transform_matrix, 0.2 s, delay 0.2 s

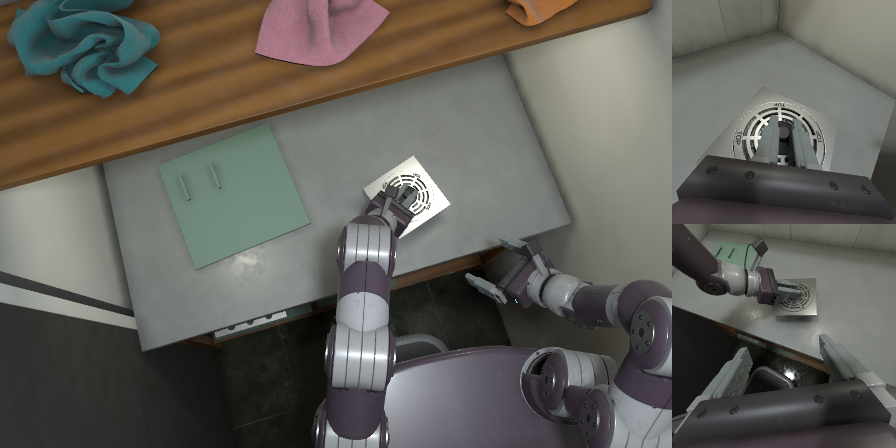R 306 -146 247, 56 39 -73, 58 -82 0, 94. L 521 -48 89, 56 -63 -54, -75 -67 0, 18. Base. Camera 162 193 1356, 24 -5 -97, -19 -98 0
right matrix: 0.597 0.579 0.556 0.306 0.424 -0.815 0.394 -0.146 0.681 0.000 -0.732 0.247; gripper: 0.094
left matrix: 0.359 -0.746 0.561 0.521 -0.400 -0.666 -0.630 -0.048 0.843 0.002 -0.537 0.089; gripper: 0.018
base: 0.000 0.000 0.000

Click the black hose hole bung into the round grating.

right matrix: 0.597 0.579 0.556 0.305 0.425 -0.815 0.393 -0.146 0.681 0.001 -0.733 0.247
left matrix: 0.360 -0.746 0.560 0.519 -0.405 -0.666 -0.627 -0.047 0.840 -0.001 -0.542 0.077; gripper: 0.000
